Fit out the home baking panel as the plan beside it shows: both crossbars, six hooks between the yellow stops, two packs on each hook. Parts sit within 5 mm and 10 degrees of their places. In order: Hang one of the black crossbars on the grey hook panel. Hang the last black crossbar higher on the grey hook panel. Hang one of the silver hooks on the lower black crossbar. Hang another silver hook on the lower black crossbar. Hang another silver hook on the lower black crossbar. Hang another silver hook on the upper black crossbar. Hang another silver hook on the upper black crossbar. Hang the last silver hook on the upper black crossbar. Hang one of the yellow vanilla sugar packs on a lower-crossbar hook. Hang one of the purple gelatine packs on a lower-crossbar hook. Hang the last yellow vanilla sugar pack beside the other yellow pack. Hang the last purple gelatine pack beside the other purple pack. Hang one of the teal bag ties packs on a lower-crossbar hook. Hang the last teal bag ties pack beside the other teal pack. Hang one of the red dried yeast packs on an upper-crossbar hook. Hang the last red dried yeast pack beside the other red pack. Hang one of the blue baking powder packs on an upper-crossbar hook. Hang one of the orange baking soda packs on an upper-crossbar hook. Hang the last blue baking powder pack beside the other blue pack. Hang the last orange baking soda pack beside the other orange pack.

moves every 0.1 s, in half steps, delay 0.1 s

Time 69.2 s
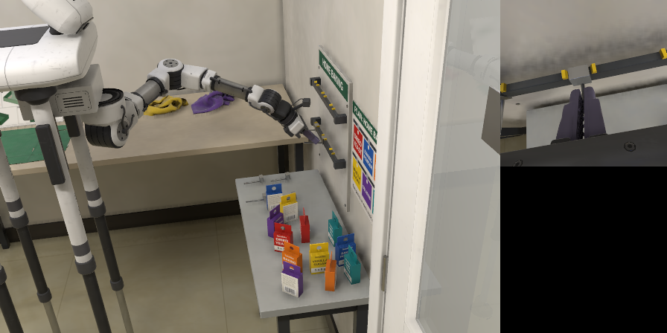C528 R547712675568572509513500401006e422651697

hold
hold
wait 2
R486484500e486482504
R470472498500500500510e475470507
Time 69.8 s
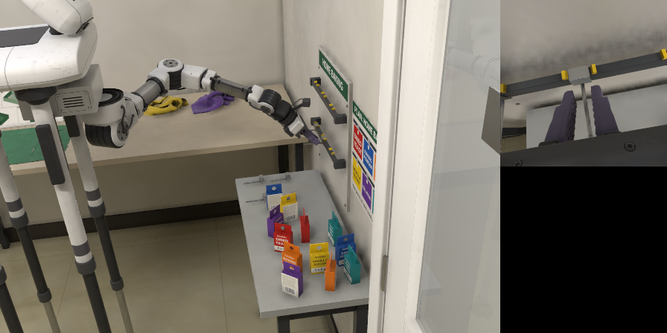C528 R547712675568572509513500401020e422651697

R449474496
R437492495500500498500
R436524500
R438554501500498496500
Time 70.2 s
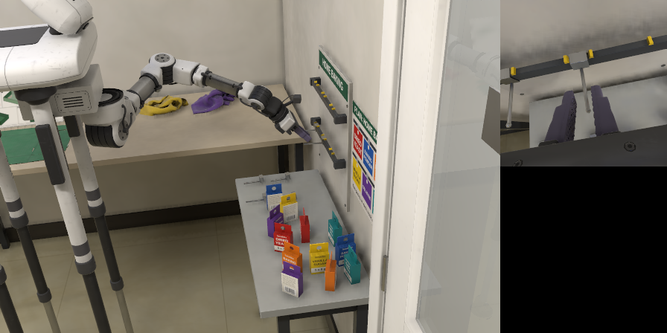C528 R538708674569572509513500401025e414646700

R436576504501498494500
R432582502501498494500
R432582504501500494500
R432582504501500494500
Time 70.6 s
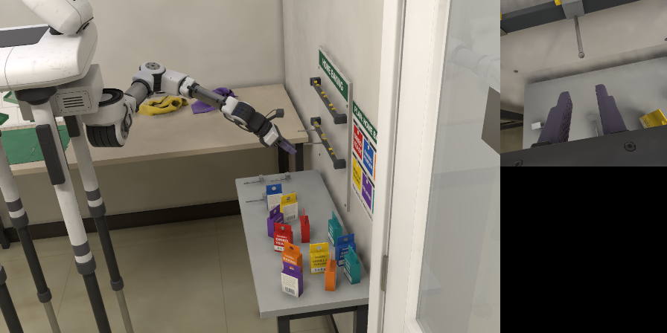C528 R524721675571569510514501401030e402656705

R432584504501498494500
R432584502499498494500
R432582502499498494500
R432582504501500494500
